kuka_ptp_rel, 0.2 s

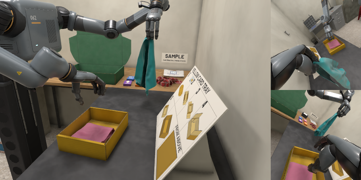R joints 56 106 -99 134 -11 10 72, 400 -184 164, 12 20 -97, 49 84 24, 62, tips 17 8 124, 27 86 125, 6 86 125, -16 87 121. L joints 64 36 -17 61 -95 104 117, 608 115 372, 0 -1 -100, 3 100 -1, 0, tips 17 -43 121, 24 -57 124, 6 -55 123, -13 -52 121. Torso joints 703. Base. Camera 680 -813 444, -14 92 -35, 99 16 1

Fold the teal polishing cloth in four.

R: PTP_REL {A1 0.03, A2 -0.02, A3 -0.02, A4 -0.01, A5 -0.06, A6 -0.02, A7 0.07}
